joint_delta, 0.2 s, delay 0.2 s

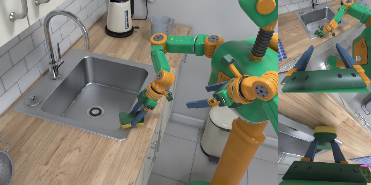R joints 74 52 -91 123 -135 85 -89, 405 -192 194, 47 -15 -87, 27 96 -2, 42. L joints 92 49 -41 107 -59 90 3, 316 54 478, 10 -72 -68, -95 -28 15, 80. Torso joints 843. Camera 777 497 997, -38 -66 -65, -89 46 5

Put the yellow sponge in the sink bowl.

R508396508388513498486498 L501499500501501500502500
